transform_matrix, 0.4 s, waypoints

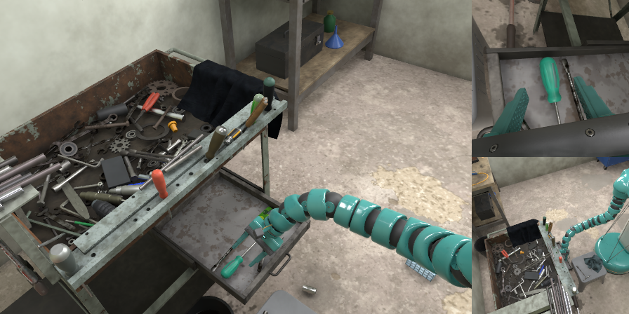R 729 -20 82, 38 59 -71, 89 -3 45, 64. Camera 261 434 1136, 51 -51 -69, -76 -65 -8
matrix: -0.245 0.890 0.383 0.729 0.808 -0.030 0.588 -0.020 0.535 0.454 -0.712 0.082; gripper: 0.064

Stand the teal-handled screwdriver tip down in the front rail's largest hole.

matrix: -0.238 0.892 0.383 0.744 0.813 -0.032 0.581 0.013 0.531 0.450 -0.718 0.048; gripper: 0.052
